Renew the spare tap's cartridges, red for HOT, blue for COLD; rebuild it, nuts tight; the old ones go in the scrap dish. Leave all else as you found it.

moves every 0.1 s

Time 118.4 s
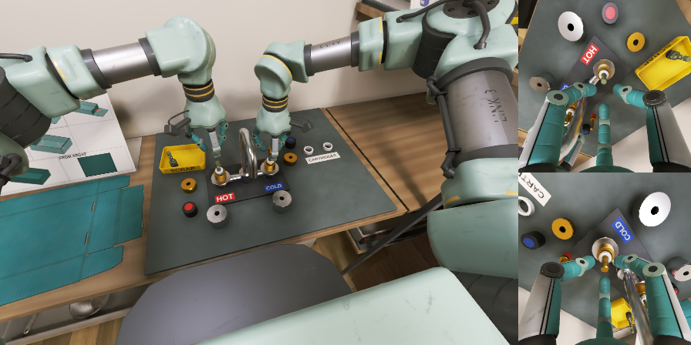C550 R511605358500600500418500442033t500475646i521512647m479512646e574526334 L471595347500600500400500508029t500523647i520489647m481489647e416536304 E486551

R490480517 L501529499
R484493532 L500527499
R480509540 L500524499
R479524541 L499521499
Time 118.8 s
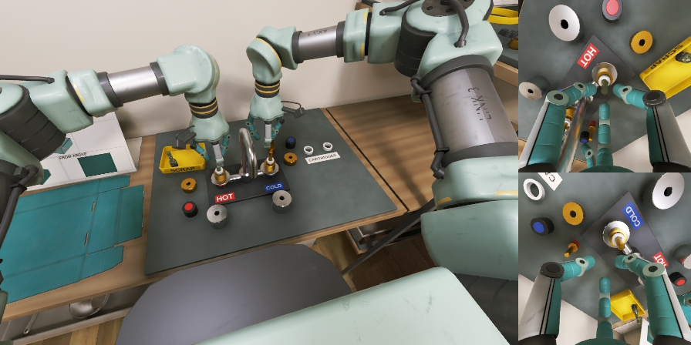C550 R506603369500600500418500442033t500475646i521512647m479512646e567525335 L472604347500600500400500508029t500523647i520489647m481489647e415543305 E486551

R483531533 L499518498
R490530520 L499514498
R495521509 L500509498
R499511501
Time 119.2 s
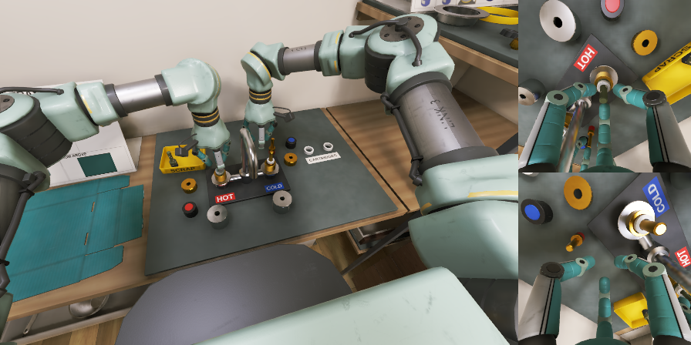C550 R502613376501600499418500442033t500475646i521512647m479512646e558533337 L472609347500600500400500508029t500523647i520489647m481489647e416547304 E486551

hold
L500499498
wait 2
L500500499
L500502498
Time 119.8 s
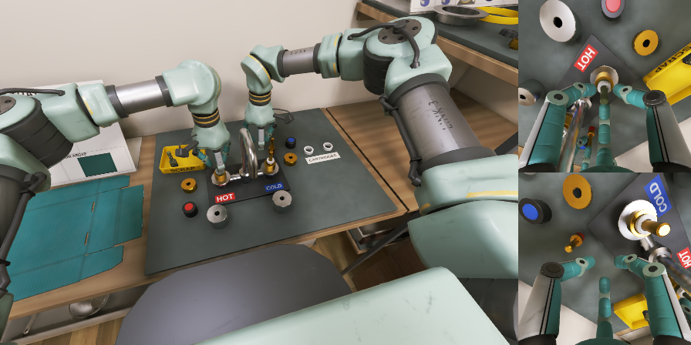C550 R502613376500600500418500442033t500475646i521512647m479512646e558534338 L472609347500600500400500508029t500523647i520489647m481489647e415548305 E486551

L500504498
L500505498
L499505499
L499505499
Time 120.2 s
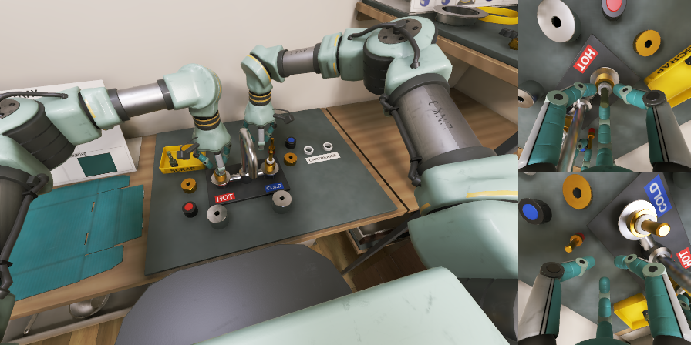C550 R502613376500600500418500442033t500475646i521512647m479512646e558534338 L472611347500600500400500508029t500523647i520489647m481489647e415549305 E486551

L500505499
L500505499
L500505498
L500505498
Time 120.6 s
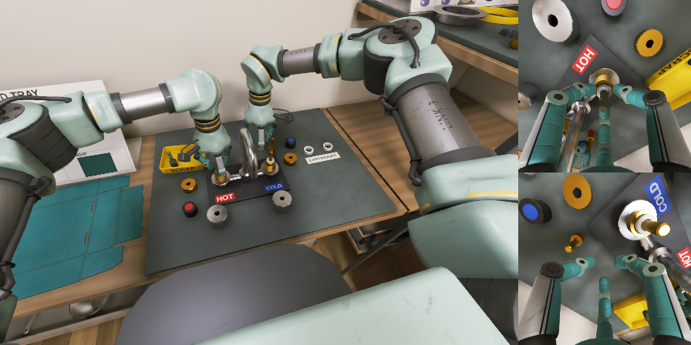C550 R502613376500600500418500442033t500475646i521512647m479512646e558534338 L472613347500600500400500508029t500523647i520489647m481489647e415551305 E486551

L500505498
L500505499
L500505499
L500505499
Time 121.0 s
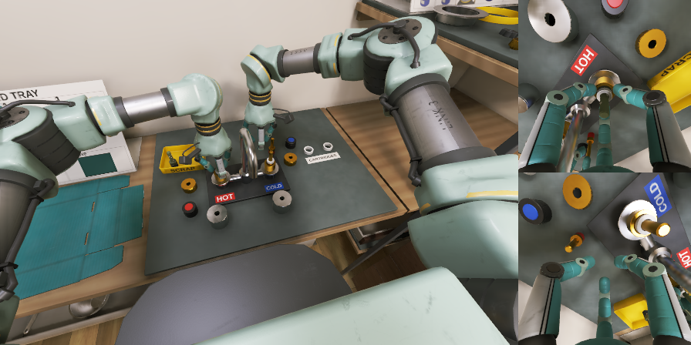C550 R502613376500600500418500442033t500475646i521512647m479512646e558534338 L472616347500600500400500508029t500523647i520489647m481489647e415552305 E486551

L500505498
L499505498
hold
L499502499
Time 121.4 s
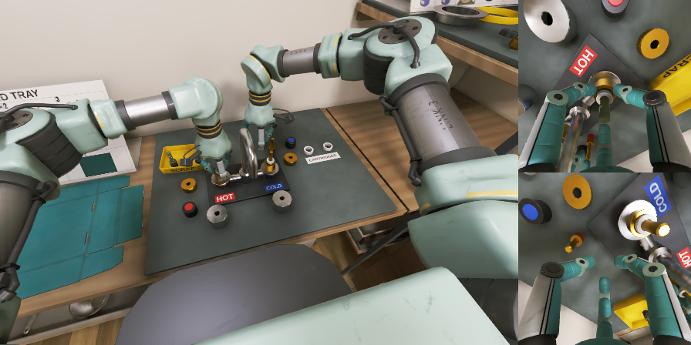C550 R502613376500600500418500442033t500475646i521512647m479512646e558534338 L472617347500600500400500508029t500523647i520489647m480489647e415554305 E486551

L500498499
hold
hold
Lt500499499i500500499
hold
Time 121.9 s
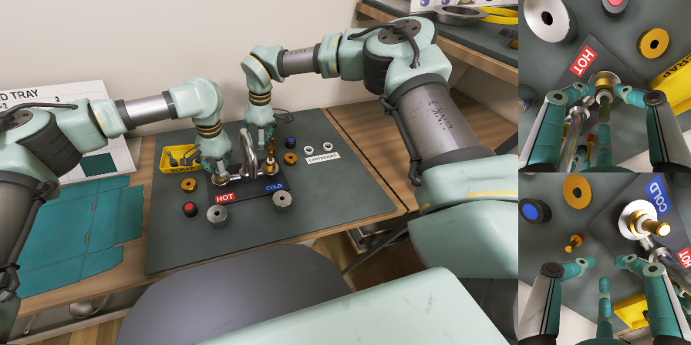C550 R502613376500600500418500442033t500475646i521512647m479512646e558534338 L472617347500600500400500508030t500523646i520489646m480489647e416553305 E486551

Li499500499m501500499
Rt500503500i498499500m502499500 Lt500495500i500499500
Rt500504499i495497498m505497498 Lm501500500
R500498498t500501500i499499500m501499500 L499498498t500500499i499501500m502501500
Rt500502499i498499499m502499499 Lt500497497i493504497m507504497
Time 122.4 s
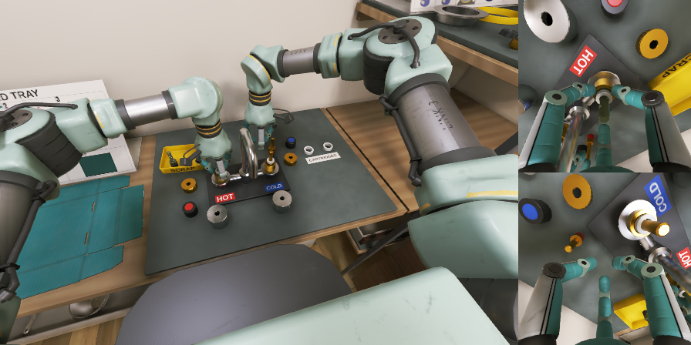C550 R502613376500600500418500442028t500478646i519510646m481511646e558534338 L472617347500600500400500508027t500521646i519489646m481489647e416553305 E486551

Rt500506498i493496497m507496497 Lt500497498
R500498499t500499500i500501500m500500501 L500499499t500496499i494504498m507504497
Rt500503499i495497498m505497498 Lt500497499i494503498m507504497
Rt500497502i503502502m497502502 Lt500496499i493504497m508504497
Rt500504499i496498499m504498498 Li492504496m509505496
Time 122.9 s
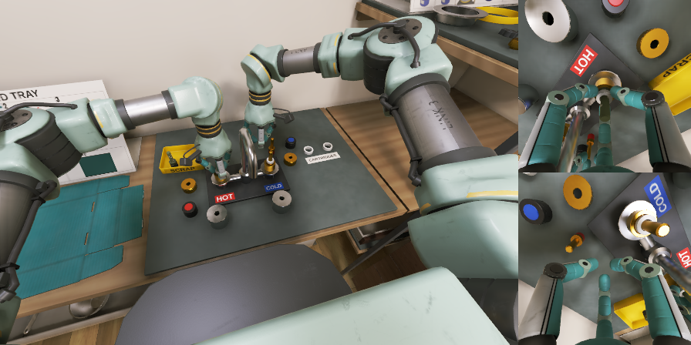C550 R502613376500600500418500442022t500480646i515509645m484509645e558534338 L472617347500600500400500508021t500517645i517491645m483491646e415553305 E486551

Rt500499501i503501502m498501502 Lt500495498i491505496m510505496
R498496499t500502499i498499499m502499499 L499496499t500494498i490505496m511506495
R492489502t500498501i503502502m497502502 L499488499t500494497i489506495m512507494
R484478505t500499501i502501501m498501501 L499477499t500493497i488507494m513507494
R473464508 L499464498t500492496i487508492m514508492
